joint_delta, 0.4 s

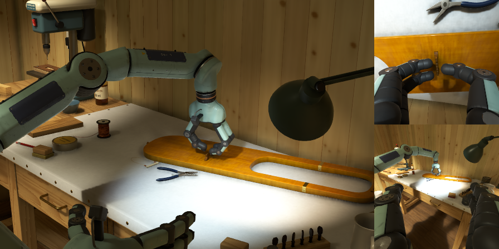R joints 12 16 -5 122 44 91 -76, 508 -109 238, 19 98 -8, 98 -19 -4, 152, tips 0 -92 177, 15 90 178, -15 90 178. L joints 37 48 15 42 -61 88 -77, 658 699 45, 8 16 -98, -90 44 0, 15, tips 0 21 159, 15 -17 159, -15 -17 160. Torso joints 447. Camera 604 -884 664, -1 95 -32, 100 1 1

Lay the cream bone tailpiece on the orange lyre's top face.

R500500500500500500500500 L559365536720540347573503t500501500i500499500m500497500
